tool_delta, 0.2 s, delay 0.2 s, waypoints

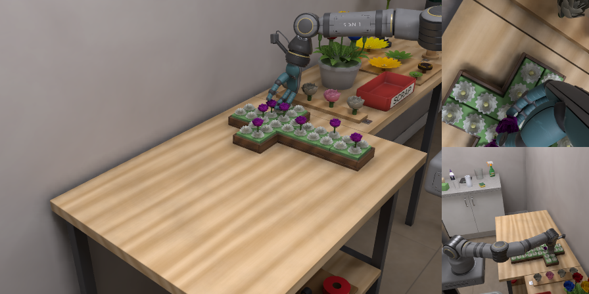R 134 570 1249, -69 58 -43, 49 82 30, 22, tips 12 21 105, 18 56 106, 3 55 106. Base. Camera 647, -1 49 87, 100 1 0

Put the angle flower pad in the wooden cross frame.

R500499488500499499509t500496500i500505500m500506500 B499499500
